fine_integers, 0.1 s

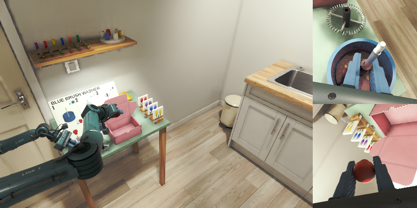R 680 -104 278, 80 13 -59, -53 63 -57, 28. L 503 66 68, 45 -58 -68, -79 -62 1, 15. Base. Camera 169 -735 900, 65 49 -58, 59 -81 -1
68012,-10428,27797,-10156,19773,-3462,2843,50291,6614,6801,23335,-11314,10141,1453,0,0,0

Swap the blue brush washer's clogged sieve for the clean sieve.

67990,-10439,27785,-10157,19772,-3463,1841,50290,6613,8001,23351,-11292,10141,665,-5,-6,0
